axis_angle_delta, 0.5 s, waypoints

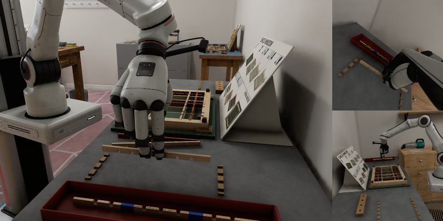R 688 -227 56, 1 -1 -100, 30 -95 1, 1, tips 21 55 176, 33 77 178, 9 77 178, -14 57 83, -30 58 75. Camera 929 -645 314, -43 84 -34, 89 46 0

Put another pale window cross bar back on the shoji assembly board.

position: -0.4 1.1 1.4; rotation: 0.18 0.95 0.24 0.1; gripper: 0.0; thumb: 0.1 1.5 -0.5; index: -0.2 -0.8 -0.3; middle: -0.1 -0.7 -0.4; ring: -0.1 0.3 -0.3; little: 0.0 0.2 -0.3
